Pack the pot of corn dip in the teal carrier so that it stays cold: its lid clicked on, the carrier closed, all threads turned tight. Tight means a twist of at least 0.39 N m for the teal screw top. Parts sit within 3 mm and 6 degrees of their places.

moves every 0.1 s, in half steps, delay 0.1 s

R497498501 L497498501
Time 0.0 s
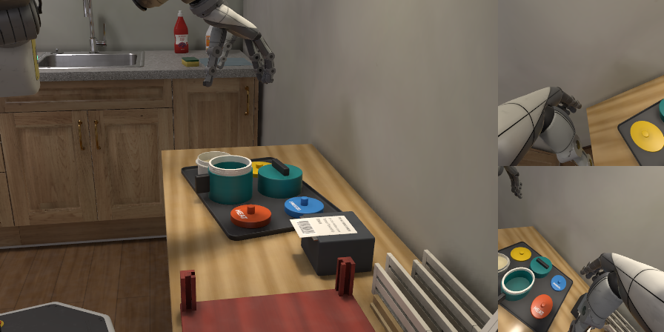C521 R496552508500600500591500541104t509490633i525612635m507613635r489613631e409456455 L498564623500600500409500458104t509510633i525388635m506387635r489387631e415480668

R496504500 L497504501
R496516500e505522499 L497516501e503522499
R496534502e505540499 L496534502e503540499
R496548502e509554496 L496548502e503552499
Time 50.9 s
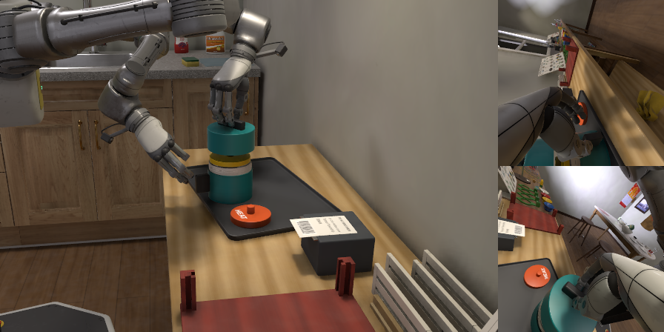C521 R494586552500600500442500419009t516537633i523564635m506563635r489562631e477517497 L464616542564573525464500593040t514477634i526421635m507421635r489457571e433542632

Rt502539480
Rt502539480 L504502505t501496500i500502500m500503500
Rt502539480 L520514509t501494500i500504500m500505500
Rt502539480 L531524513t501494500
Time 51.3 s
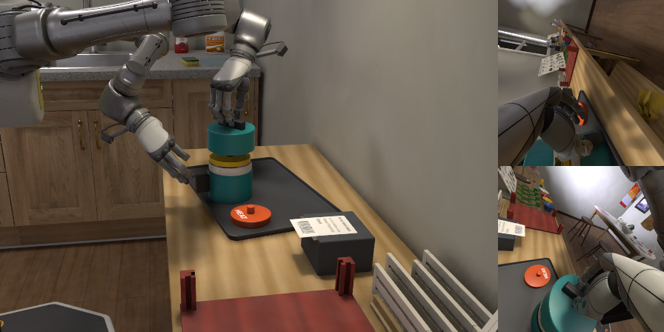C521 R494586552500600500442500419009t516537633i523564635m506563635r489562631e477517497 L466617542564573525464500593034t515474634i526423635m507424635r489457571e433542632

Rt502539480 L537530516t501495500i500504500m500505500
Rt502539480 L530526515t501496500i500504500m500505500
Rt501539480 L519516511500500500500t501496500i500504500m500505500
Rt501539480 L510508506t501496500i500504500m500505500
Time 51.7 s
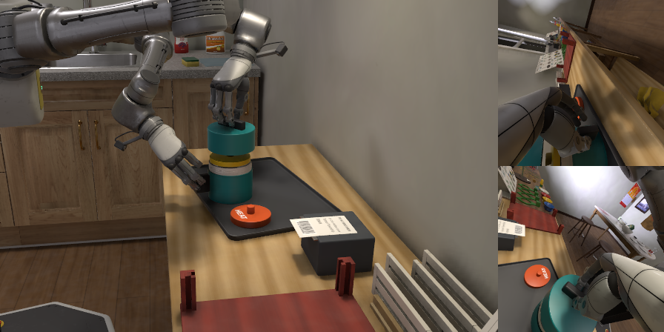C521 R494586552500600500442500419009t516537633i523564635m506563635r489562631e477517497 L473622545563573525464500593024t515469634i526427635m507429635r489457571e432545634

Rt501539480 L505506503t501496500i500504500m500505500
Rt501539480 Lt501496500i500504500m500505500
Rt501539480 L499500502t500501500i500504500m500505500
Rt501539480 Li500504500m500505500
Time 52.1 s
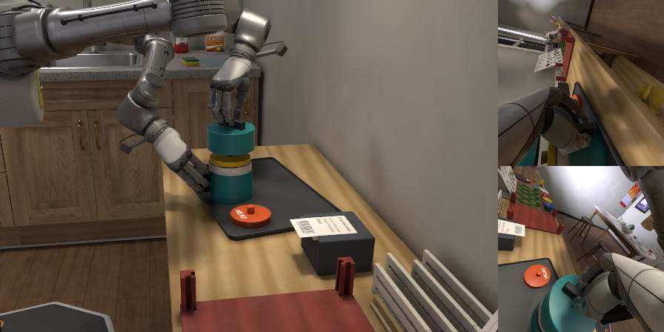C521 R494586552500600500442500419009t516537633i523564635m506563635r489562631e477517497 L474624545563573525464500593015t516465635i526432635m507435635r489457571e432545634

Rt501539480 Li500504501m499500500
Rt501538480 Li500504501
R496502500t501538480 Li500506500m500499499
R494514499498500499500t500538480e501494510 Lt501494499i499505499m500504499
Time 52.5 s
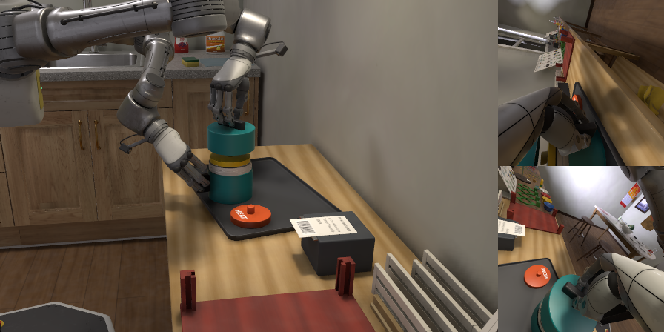C521 R494586552500600500442500419009t516537633i523564635m506563635r489562631e477517497 L474624545563573525464500593015t516467634i526436636m506436636r489457571e432545634

R492526498t500538480e501488514 Lt502477492i497512495m500511495r500500498
R495530501t500538480e500484516 Lt504463483i495519491m499518491r500500497
R497530501t500538480e503496515 Lt505458478i495523489m498520489r500500497
R497526501t500538480e505508512 Lt505459479m498520489r500500497
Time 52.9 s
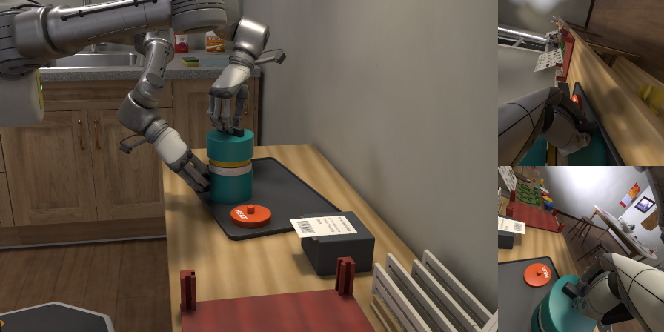C521 R493592552500600499442500419009t516537633i523564635m506563635r489562631e477515500 L474624545563573525464500593010t516464634i525438636m508438635r489457569e432545634

R496524500t500538480e505514507 Lt505460479m496520489r500500497
R496520500t500538480 Lt505459479r500500497
R497512501t500538480 Lt505459479r500500497
Rt500538480 Lt505459479r500499497
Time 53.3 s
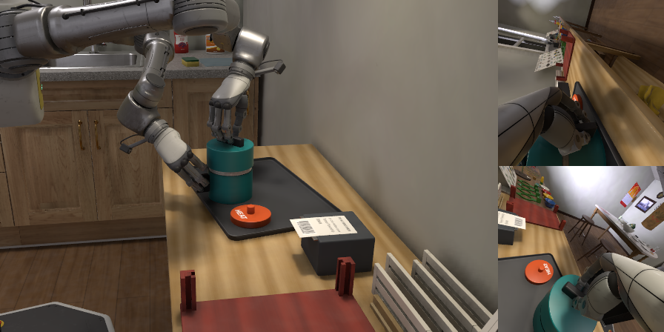C521 R493598552500600500442500419009t516537633i523564635m506562634r489561631e477517500 L474624545563573525464500593009t516464634i528439636m508438635r489456565e432546634

R497500501t499539480r500496499 Lt505459479r500499497
Rt499539480 Lt505459479
Rt499539480 Lt505459479r500499498
R496500500500514500500t499539480 Lt506459479
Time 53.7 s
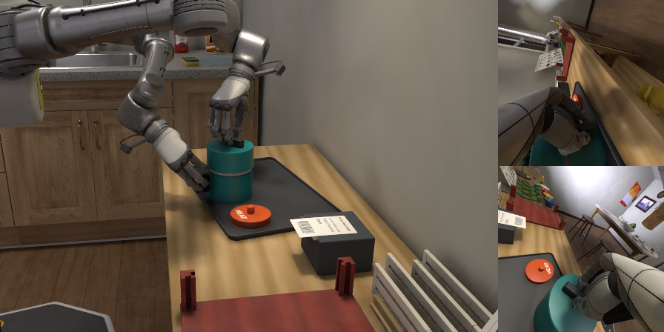C521 R493598552500600500441500419009t516537633i523563635m506563634r489561631e477517500 L474624545563573525464500593009t516464634i528439636m508438635r489455561e432546634

R496500500500542500500t499538480 Lt506459479r500498499
R494500499502574501500t499539480i498476489r500495498e497504482 Lt506459479
R492500498502602501500t499539480 Lt506459479
R492500498500618500500t499539480e485498450 Lt506459478
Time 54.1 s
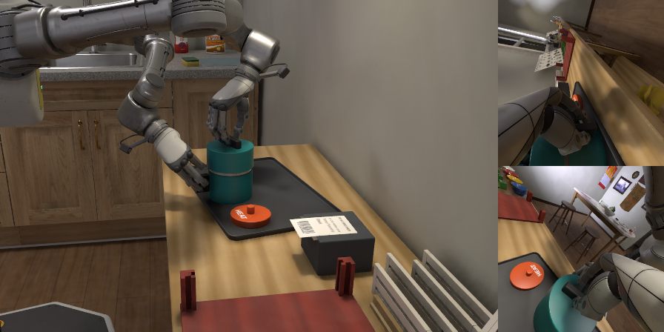C521 R492598551500600500411500454009t516537633i523563635m506562634r489561631e476517496 L474624545563573525464500593009t516464634i528439636m508438635r489453560e432546634

R491500499500626500500t499539480e478494434 Lt506459478
R490500501501626498500t498539480e470490423 Lt506458478i493521490
R492500502503626499500t498539480e462488414 Lt506459479
R492500502503626499500t498539480 Lt506458478
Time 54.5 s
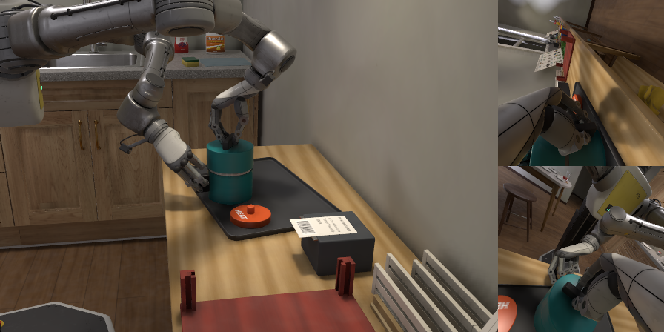C521 R491598552501600499413501550009t516537633i522563635m506562634r489561631e470514481 L474624545563573525463500593009t516465634i532440635m508439634r489453560e432546634

R493500505503628499500t498539480r500496499e446478414 Lt506458478
R493500505503620499500t498539480e444472424 Lt507457478
R495500504503606499500t498539480e451470442 Lt507457478
R498502503503596499500t497539480r500495498 Lt507457478
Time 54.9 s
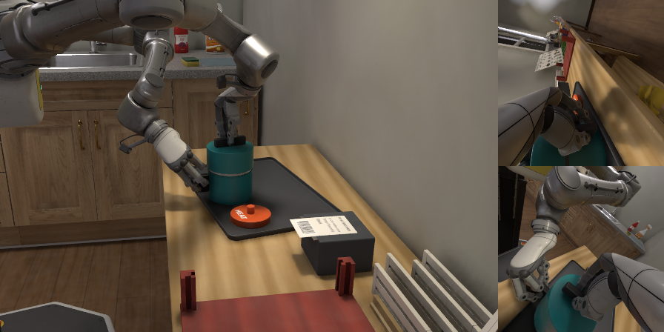C521 R491598552500600498476502597009t516537633i522563635m506562634r488561631e459508465 L474624545563573525463500593009t516465634i532440635m508439634r489453560e432546634

R498500503503582499500t497539480 Lt507457478
R496500502503566499500t497538480e476470489 Lt508457478i490520490
R495500504503558499500t497538480e484488488 Lt508457478
R494500506501554498500t497539480e486524471 Lt508457478
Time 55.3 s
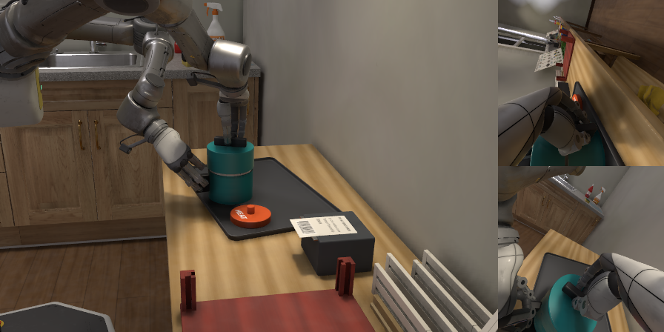C521 R491598553499600499523501597010t516537633i522563635m506562634r488561631e454503461 L474624545563573525464500593010t516465634i519439635m507439634r489453560e432546634

R493500505501554498500t499531487i499479491m500491496r500497499e491554463 Lt508457478i502521491
R494500503501568498500t498513496i500492498m500497499r500499500e495566465 Lt507457478
R496500502501580498500t500499500i501500500m500501500r500501500 Lt507457478
R498498503504558498500i500501500 Lt507457477
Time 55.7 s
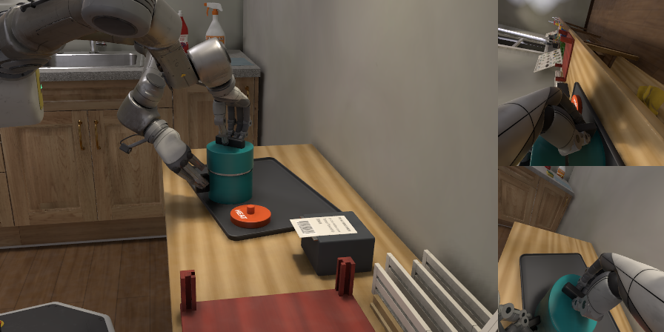C521 R491598553499600499561502579012t516536634i523564635m505564635r488563632e453513455 L474624545563573525464499593010t516465634i519439635m507439634r489453560e432545634

R496496502504520498500r500500499 Lt506457477
R493484500501476498500t500500499i499501500m500500499r500499499 Lt506458478
R489472498499444502500t500499500i500503500m500502500r500501499 Lt506458478i502522490
R490468497499428502500t499494500i500507500m500506500r500506499 Lt505458478
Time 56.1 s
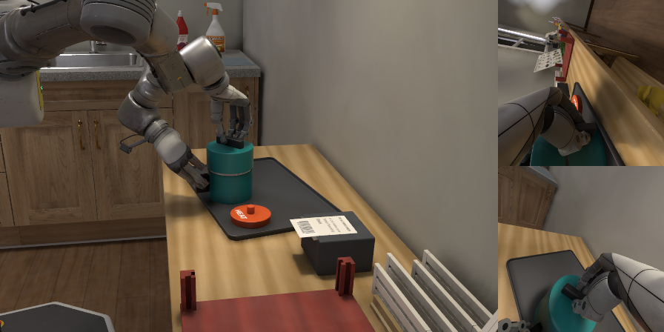C521 R491595553499600500547501588018t516534633i522569636m505566635r488565631e451512454 L474624545563573525464499593009t516464634i525439635m508439635r489453560e432545634

R492478498500428500500t499494500i502508499m501509500r501510500 Lt505458478i500521490m498520489
R498488496501432498500t499495500i502507499m501506500 Lt505458478i494518492
R499492497500434500500i502502500r500503501e522504522 Lt505457478i493517492
R498494499497422501500i501498501e535538520 Lt505458478i495518492
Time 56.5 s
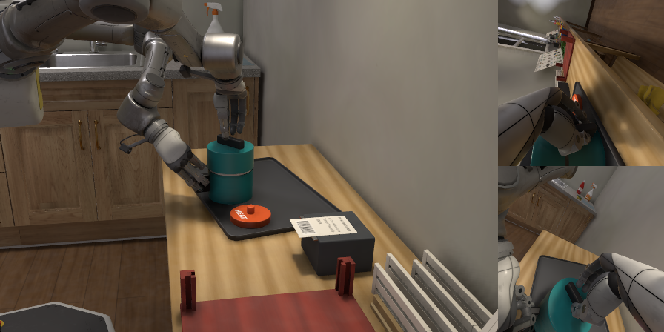C521 R491593552500600500506500600030t515528634i524576635m506574635r489574631e452507457 L474624545563573525464500593010t516464634i524439635m505438635r489453560e432546634

R495496497497406501500t500500501 Lt505458478i497520491
R496496495499392502500 Lt505458478
R499496497498382503500 Lt505458478
R501498498498376503500 Lt504458478
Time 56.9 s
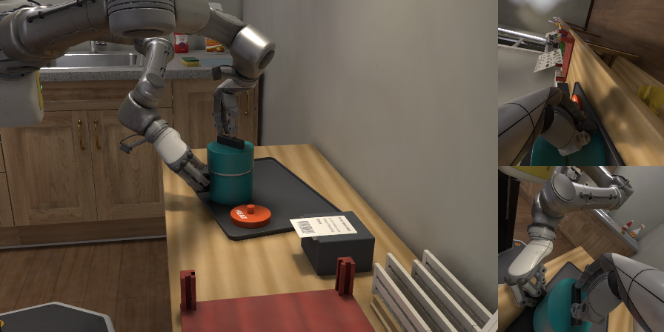C521 R491592551501600500438500578029t515528634i525573636m506574635r488573632e462515466 L474624545563573525464499593010t516464634i525439635m505439635r489453560e432545634

R504498498496374502500 Lt504458478
R505498496497374501500e558526600 Lt504458478
R505498499496374500500e548510601 Lt504458478
R506498501496374500500e540504599 Lt504458478i497519491
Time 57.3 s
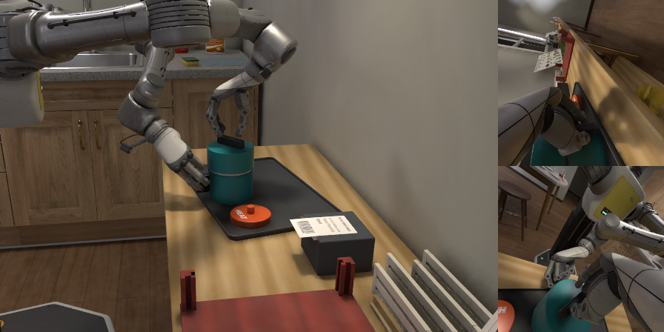C521 R492592550500600502400500500029t515528634i525573636m506574635r488573632e473520484 L474624545563573525464499593010t516464634i525439635m505439635r489453560e432545634

R507498504494374499500e528502583 Lt504458478
R504500505495386497500e518490568 Lt504458478i496519492
R502500504495406497500e510478554 Lt504458478i494517492
R501508503497434498500t501503500i500496500m500498501r501496500e505476540 Lt504458478
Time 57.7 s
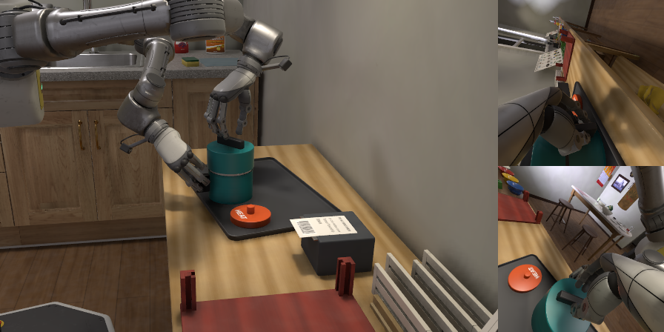C521 R493593551499600501435500424029t515528634i525573636m506573635r488573632e477517497 L474624545563573525464500593010t516464634i527439635m505438635r489453560e432545634

R499526502497466498500t501506500i500494500m500496501r501494500e506498526 Lt504458478i494518492
R499534502i500494500m500495500r500494500e506512517 Lt503458478i495519492
R498522499t501505500i500493500m500494500r500494500e505516507 Lt503458478
Rt501505500i500494500m500494500r500494500 Lt503458478
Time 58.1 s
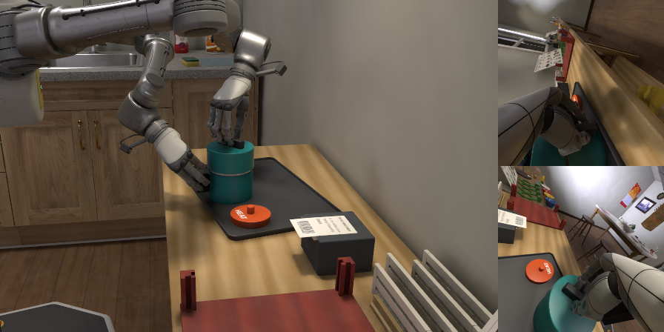C521 R494598551499600500442500419016t516534635i525565636m506567636r489565632e477517500 L474624545563573525464499593010t516464634i524438636m505438635r489453560e432545634

Rt501505500i500498499m500495500r500494500 Lt503458478i497520491
Rt500500499m500494500r500494500 Lt503458478
R497498501501512498500t500500499i500500499m500494499r500496499 Lt503458478m500520488
R496498500500538500500t501508498i500495499m500498499r500497499 Lt502458478i500521490
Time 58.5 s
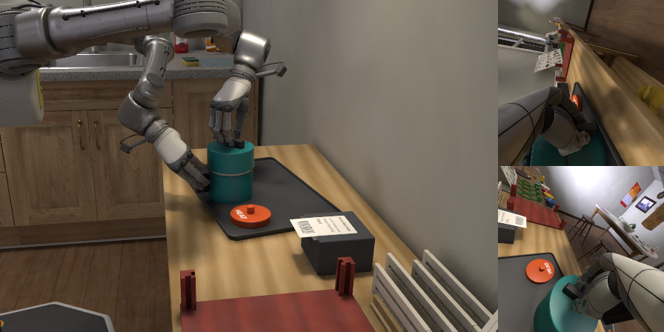C521 R493598551500600500437500422014t516533635i525565635m507562636r489561632e477517499 L474624545563573525464499593010t516464634i521438635m506438635r489453560e432545634

R496500500500570500500t503527491i498487496m500496497r500495498 Lt502459478
R494500499500600500500t506541482i497479492m499491495r500493497e492500470 Lt502458478i499520491
R490500497500618500500t506545477i496476489m499487494r500491496 Lt502458478i497518492
R490500497500626500500t506544477e478494434 Lt502458478
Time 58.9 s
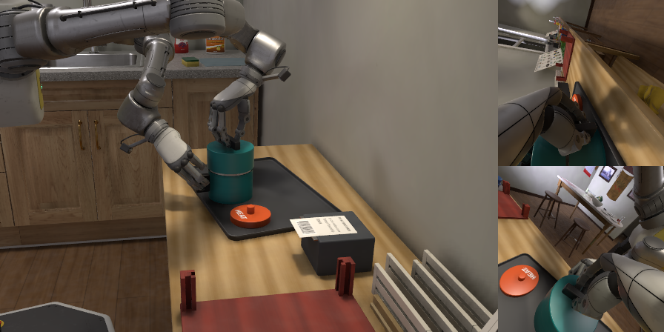C521 R492598551500600499404500472010t516536634i526562635m506562635r489562632e476517493 L474624546563573525464500593009t516464634i525439635m507439635r489453560e432545634

R489500498500626500500t506544477e468490419 Lt501458478
R489500498501626498500t506544477e460486413 L496498500t501458478
R490500501503626499500t506544477e452480410 Lt501458478
R491500504503628499500t506544477e445478411 Lt501458478i496517493
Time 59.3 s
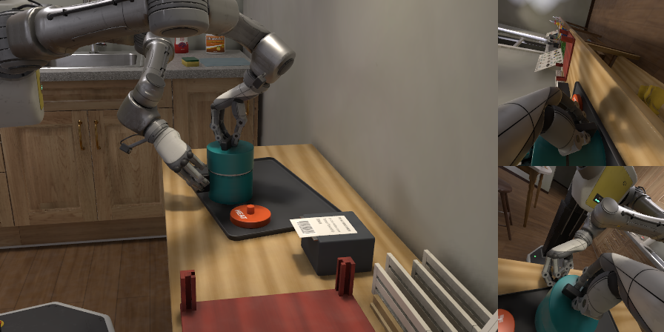C521 R491598551501600499418501557010t516536635i526562635m506562635r489562632e468513476 L474624545563573525464500593009t516464634i526439635m507439635r489453560e432546634

R491500504502622501500t506544477e443476419 Lt501458478
R494500503503608499500t506544477e450474439 Lt501458478
R495500504503594499500t506544477 Lt501459479i498519492m498521488
R495500504503582499500t506544477 Lt501459479
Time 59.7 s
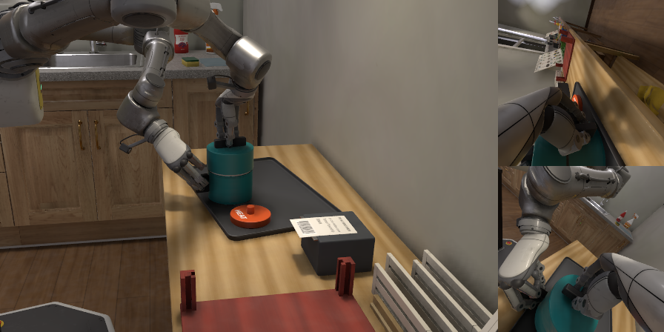C521 R491598552500600499489501599009t516536634i526562635m506562635r489562632e457507463 L474624545563573525464500593010t516464634i527439635m507438635r489453560e432545634

R495500504503568499500t506544477e476472486 Lt501459478i497518492
R494500503503558499500t506544477e481488485 Lt501458478i495516493
R493500505501554498500t506544477e487524474 Lt501458478
R492500507501556498500t505539482i496480491m500490495r500493497e490550464 Lt501458478
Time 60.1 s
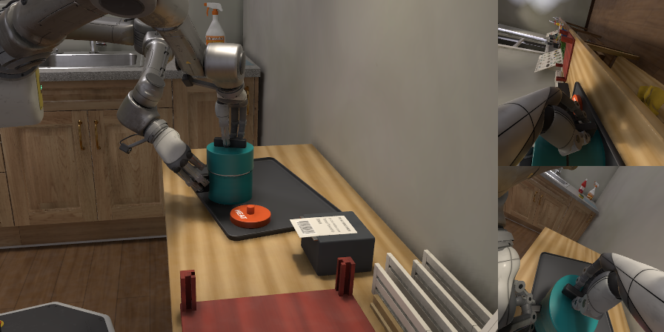C521 R491598553499600499530502595010t516536634i526562635m506562635r489562632e453506459 L474624545563573525464500593010t516464634i526439635m506438635r489453560e432545634

R494500506501568498500t502517495i498491497m500496498r500497499e497568466 Lt501458478i496517493
R497500505503580499500t500500499i499500500m499500500r500499500 Lt501458478
R497498505504562498500t500500499i499501500m499500500r500499500 Lt501458479
R495496504504526498500i500501500m500501500r500500499 Lt500459479
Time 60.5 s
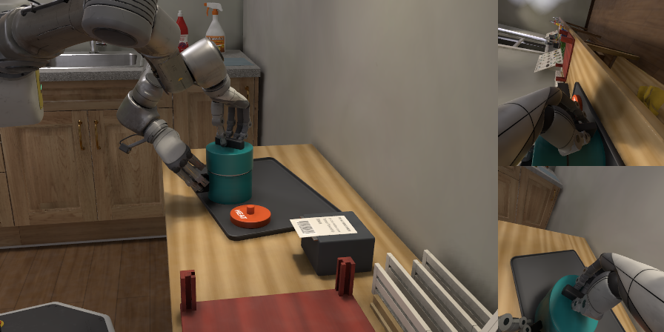C521 R491598554499600500567501575014t516533635i526562635m506564636r488564633e453516455 L474624545563573525464500593010t516464634i526439636m506438635r489453560e432545634

R496486500500482500500t500501500i500502500r500500499 Lt500459479
R493474496499448502500t500499500i500503500m500502499r500501499 Lt500459479
R493468496500432500500t499496500i499506500m500505499r500505499 Lt500459479
R496476495500430500500t499494500i499508499m500509499r500509499 Lt500459479
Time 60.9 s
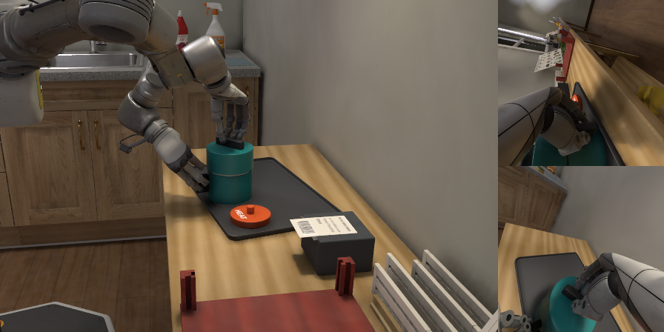C521 R490595553499600500543501590019t515532634i526569636m506567635r488567632e451511454 L474624545563573525464500593010t516464634i526439636m506438635r489453560e432545634

R498486496500432500500i499508499m500507500 Lt500459479
R498492499500432500500i499504500r500504500e519494523 Lt500459479
R498496499497424501500i499500500e531526522 Lt500459479
R496498495497408501500e545550530 Lt500459479
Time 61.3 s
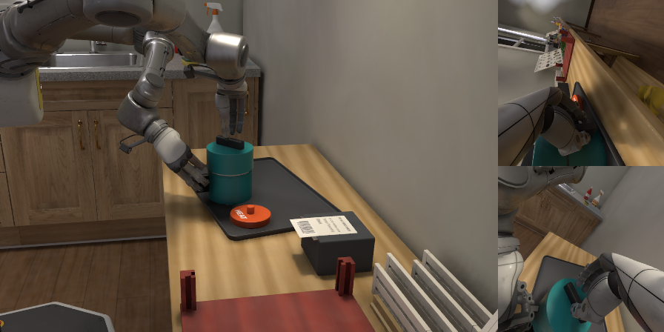C521 R491593552501600500495500600030t515528634i525574635m506574635r488574631e453510457 L474624545563573525464500593010t516464634i526439636m506438635r489453560e432545634

R496496495499394502500m500499500 Lt500459479
R499496497498384503500t500501500i500499500 Lt500459479
R501498498498378503500 Lt500459479
R504500498496374502500e566530598 Lt500459479
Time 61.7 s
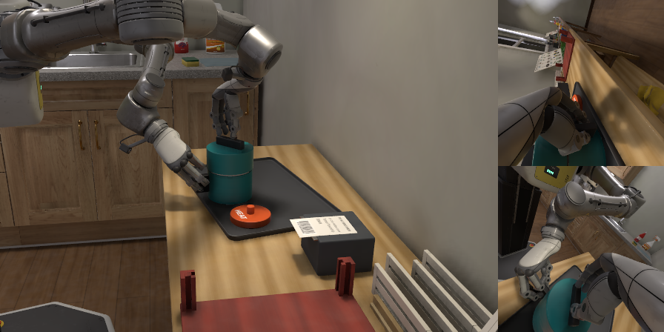C521 R491593551501600501425500566028t515528634i525573635m506573635r488574631e465518469 L474624545563573525464500593010t516464634i526439636m506438635r489453560e432545634

R504500498496374502500 Lt499459479
R505498499496374500500e550512602 Lt499459479
R506500501496376500500 Lt499459479
R505498503494374499500e531502587 Lt499459479
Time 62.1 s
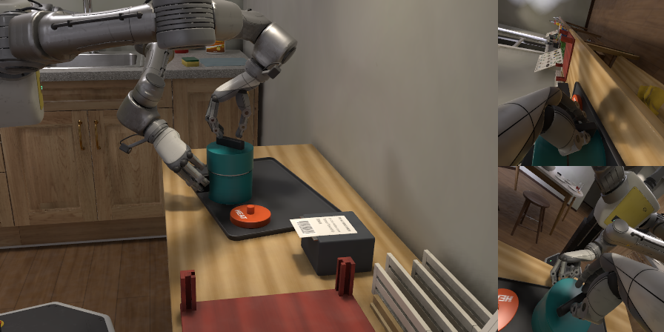C521 R492593551500600502402500482028t515529634i525573635m506573635r488574631e474521487 L474624545563573525464500593010t516464634i526439636m506438635r489453560e432545634

R505498503495380497500e521482576 Lt499459479
R504498505495402497500e509462561 Lt499459479
R501504503497430498500t500503500i500499500m500498500r500498500 Lt499459479
R500522500497460498500t501505500i500496500m500495500r500495500e507504525 Lt499459479
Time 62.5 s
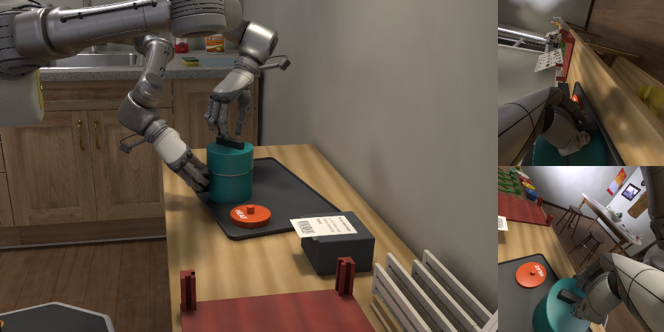C521 R493594551499600501439500420026t515530634i525572635m506572635r488573631e477516498 L474624545563573525464500593010t516464634i526439636m506438635r489453560e432545634

R500536500t501505500r500495500 Lt499459479
R499526502t501505500i500496500m500495500r500495500 Lt499459479
R497508501t501504500i500496500m500495500r500495500 Lt499459479
Rt501504500i500496500m500495500r500495500 Lt499459479
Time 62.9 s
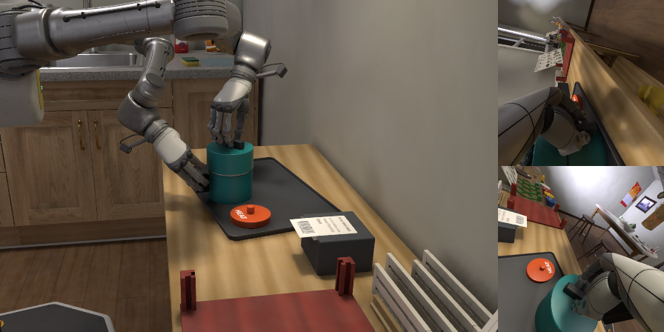C521 R494599551500600500442500419015t516535634i525568635m506566635r488567631e478519500 L474624545563573525464500593010t516464634i526439636m506438635r489453560e432545634

Rt501504500i500496500m500501500r500495500 Lt499459479i496517493
R497498501500508500500t500500499i500495500r500495500 Lt498459478
R497498501500534500500t501510497i499496499m500496499r500498499 Lt498459479
R495500497500566500500t503527490i498488495m500490497r500495498 Lt498459479
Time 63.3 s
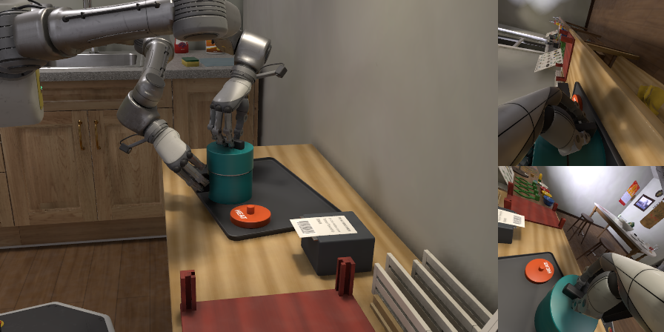C521 R493599551500600500434500425013t516535634i525564636m506566635r488565632e478519499 L474624545563573525464500593010t516464634i526438636m506438635r489453560e432545634

R493500496500596500500t505541480i497481491m500487495r500491497e493498473 Lt498459479
R490500497500616500500t506543477i497479490m499487494r500492497e486494455 Lt498459479
R489498498500624500500t506543477r501492497e480496438 Lt498459479
R489498498500626500500t505542477i499478490e471496421 Lt498459479
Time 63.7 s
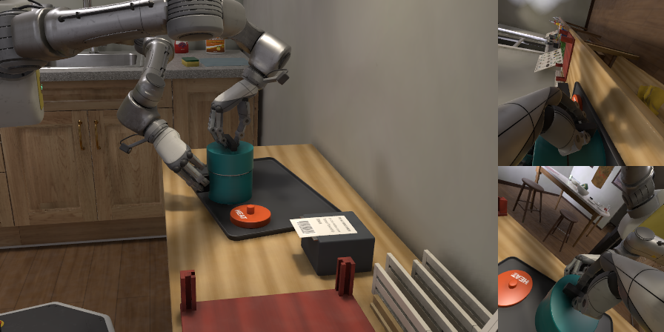C521 R492599551500600499400500502009t517538634i521564635m506564635r489562631e475518489 L474624545563573525464500593010t516464634i526438636m506438635r489453560e432545634

R488498500501626498500t505541478e462488414 Lt498459479
R489498503501626498500t505542478e454482411 Lt498459479
R489500503503626499500t505543477i492482491e447478412 Lt498459479
R491500504503622499500t506543477i491483492e443474419 Lt497459479
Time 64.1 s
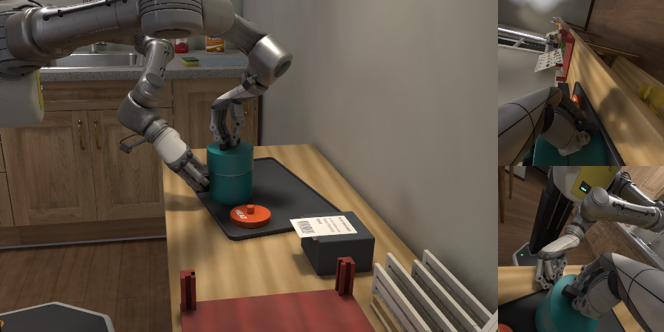C521 R491599551501600498431502572009t516537634i530561634m506564635r490564632e465513472 L474624545563573525464500593010t516464634i526438636m506438635r489453560e432545634

R493500505503608499500t506543476i492482491e450474439 Lt497459478m499521487
R494500506503592499500t506542477i495479490e458472457 Lt497459478
R495500504503582499500t506542477e466468471 Lt497459478
R495500504503572499500t506542478i495478490m500487494 Lt497459479
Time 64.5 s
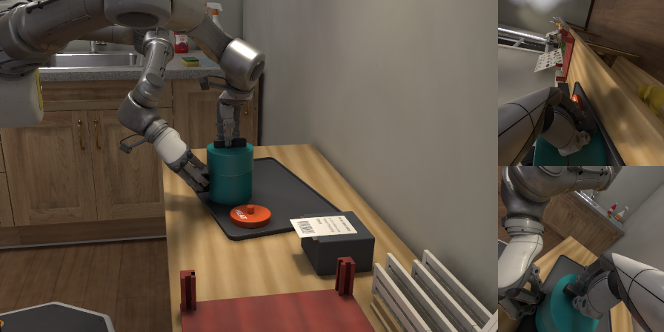C521 R491599552500600499499501600009t516538634i529563634m506564635r489564632e456507462 L474624545563573525464500593010t516464634i526438636m507438635r489453560e432545634

R495500504503562499500t506542478 Lt497459479
R493500505503556499500t506542477 Lt497459479
R493500505501554498500t506541479m500488494e490544469 Lt497459479
R494500506501566498500t502521492i495490496m500494497r500496499e496570467 Lt497459478
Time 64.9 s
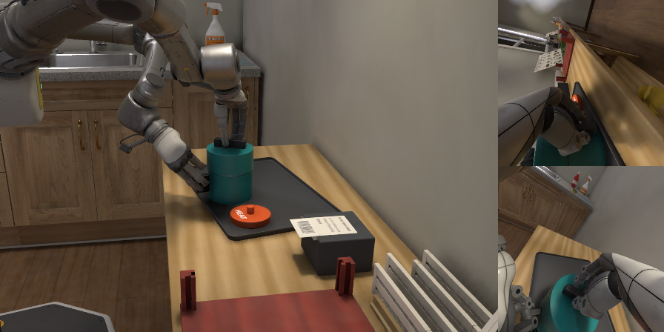C521 R491599553499600499539501592009t516537634i529562634m506564635r489564632e453508457 L474624545563573525464500593010t516464634i526438636m507438634r489453560e432545634

R496500507501584498500t500501500i500501500m499500500r500500501e505568480 Lt497459479
R497498505504570498500t500499500m499500500r500501500 Lt497459479
R497496505504534498500i501501500m500501500 Lt496459478
R495488501501490498500i501501500r500500499 Lt496459479i497517493
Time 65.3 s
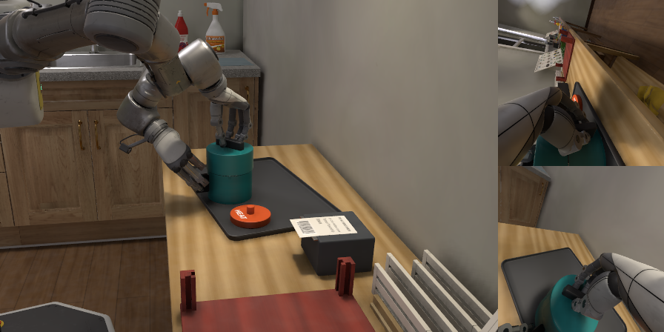C521 R491599554500600500570500571014t516534635i529564634m506566636r489567633e453517455 L474624545563573525464500593010t516464634i526438636m507438634r489453560e432545634

R494478499500452500500t500500499i501502500m500501499r500500499 Lt496459479
R494468494499430502500t499496499i500505500m500505499r500504499 Lt496459479
R496472495500428500500t499492500i498508500m500509500r500508500 Lt496459479i496515494
R498482496500430500500i495508500m501506501 Lt496459479
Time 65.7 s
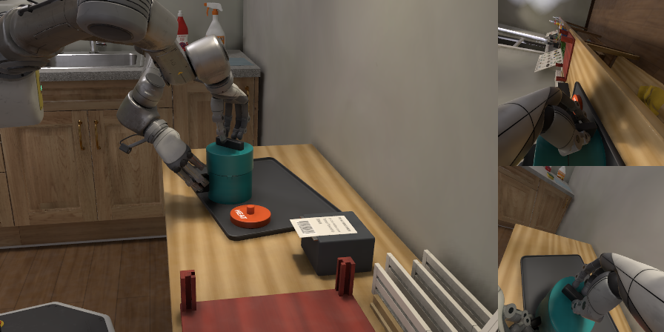C521 R490594553500600500530500595027t515529634i529572635m506573635r489573632e450511454 L474624545563573525464500593010t516464634i527438636m507438634r489453560e432546634

R499492497500432500500t500497500i496505500r499503500 Lt496459479
R498494499499430502500i497500500e528514523 Lt496459479i496516494
R497496498497416501500e538546522 Lt496459479
R496498495499402502500 Lt496459479i496516493
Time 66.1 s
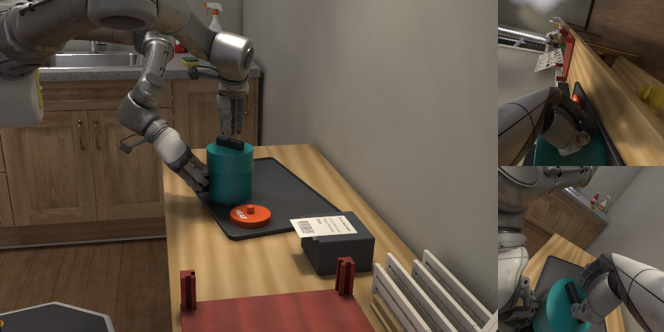C521 R491594552501600500475501597029t515528634i525574635m507574636r488574632e455512458 L474624545563573525464500593010t516464634i526438636m507438635r489453560e432545634

R498498496499390502500 Lt496459479i496517493
R499496497498382503500 Lt496459479
R501498498496376502500e568532594 Lt496459479i497517493
R504498498496374502500 Lt496459479
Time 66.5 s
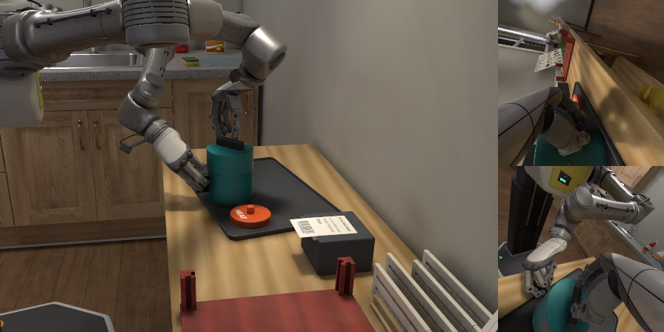C521 R491593551501600501417500556029t515528634i525574635m507574636r488574632e467519471 L474624545563573525464500593010t516464634i526438636m507438634r489453560e432545634

R505498499496374500500e553522600 Lt496459479
R505500499496376500500e544510599 Lt495459478i497516493
R506498501496374500500 Lt495459478
R507496504494374499500e526490584 Lt495459479
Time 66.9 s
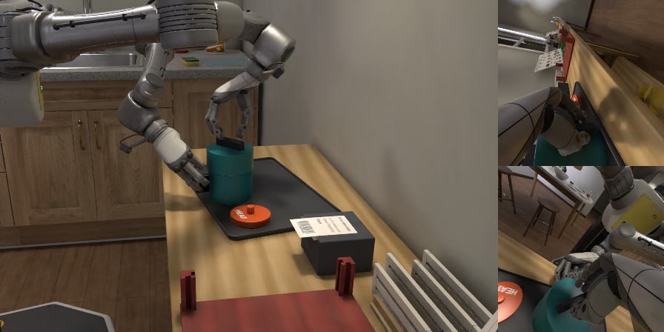C521 R493593551500600502405500470029t515528634i525574635m507574636r488574632e475522489 L474624545563573525464500593009t516464633i528438636m507438634r489453560e432545634

R504500505495392497500e515468571 Lt495459479i496515494
R501500505495416497500i500501501m500498500r500499500e506466550 Lt495459478
R499514502497448498500t500503501i500497501m500495500r500495500 Lt495459478
R500532500497478498500i500495500m500494499r500494500 Lt495459479
